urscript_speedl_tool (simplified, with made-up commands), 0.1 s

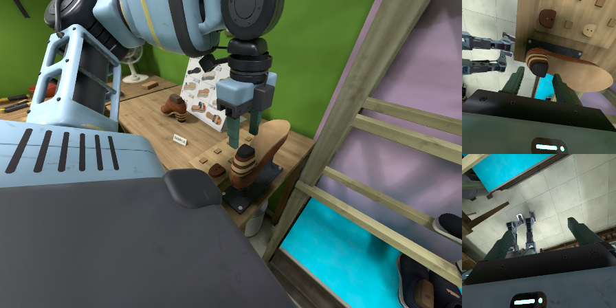R 368 115 -189, 0 100 0, 58 0 -82, 110. L 29 199 281, 0 100 0, 69 0 72, 57. Base. Head 55 42. Camera 425, 0 67 74, 100 0 0

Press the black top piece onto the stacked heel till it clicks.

right: speedl(in_tool([0.000, 0.000, 0.000, 0.00, 0.00, 0.00]), a=5)
right: rq_move(0)
left: speedl(in_tool([0.222, -0.091, -0.096, 0.00, 0.00, 0.00]), a=5)
left: rq_move(122)
set_base([0.000, 0.000, 0.00])
set_head([0.00, 0.00])
